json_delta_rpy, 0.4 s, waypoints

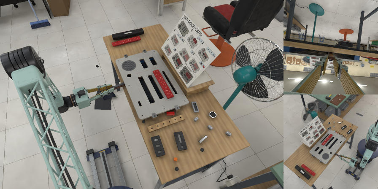R 756 -236 28, 10 -99 -8, 99 10 0, 25. Base. Camera -21 -177 1036, 53 -21 -82, -36 -93 0

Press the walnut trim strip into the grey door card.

{"arm": {"position": {"x": -81.7, "y": -15.8, "z": 0.0}, "rotation": {"roll": -0.1, "pitch": 0.0, "yaw": 0.3}, "grip": 0.06}, "base": {"forward": 0.1, "left": -0.1, "turn_left": 0.0}}
